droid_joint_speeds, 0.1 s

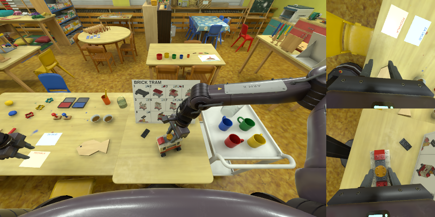R joints 102 37 -115 116 -52 11 -121, 382 -42 139, -12 32 -94, 94 34 0, 41. L joints 88 77 -124 45 -61 22 -12, 337 730 57, -1 5 -100, 97 23 0, 44. Torso joints 702. Base. Head -1 50. Camera 132 2 669, 64 -1 -77, -1 -100 0

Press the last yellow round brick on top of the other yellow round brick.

[0.09, 0.01, 0.07, 0.04, -0.07, 0.09, 0.06, 0.63, 0.00, 0.00, 0.00, 0.00, 0.00, 0.00, 0.00, 0.60, 0.000, 0.000, 0.000, 0.00, 0.00, 0.00]
